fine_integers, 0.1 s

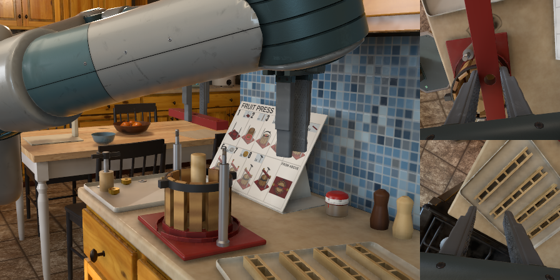R 504 -346 287, 0 0 -100, 92 39 0, 44. L 599 138 275, 0 0 -100, 100 -6 0, 32. Base. Camera -26 -955 443, 51 84 -18, 85 -52 1
50376,-34649,28733,17332,26187,6,4396,59915,13795,27472,22880,21511,73,3193,0,0,0

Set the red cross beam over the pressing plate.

50338,-34715,28737,17330,26186,13,4396,56417,6502,28292,22921,21452,30,31,4,-3,1
